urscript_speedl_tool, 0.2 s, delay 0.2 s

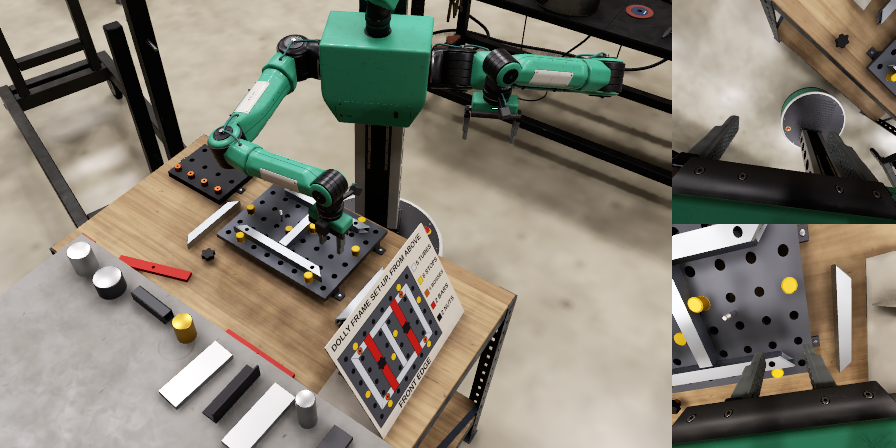R -45 1274 1101, 0 100 0, 79 0 -61, 48. L 373 1080 1301, 0 100 0, -99 0 16, 110. Base. Camera 1411, -2 74 68, 100 3 0

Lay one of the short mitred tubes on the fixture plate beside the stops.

speedl(in_tool([-0.064, 0.202, -0.001, 0.00, -0.02, 0.00]), a=5) # right
rq_move(144) # right
speedl(in_tool([0.000, 0.000, 0.000, 0.00, 0.00, 0.00]), a=5) # left
rq_move(0) # left
set_base([0.000, 0.000, 0.00])
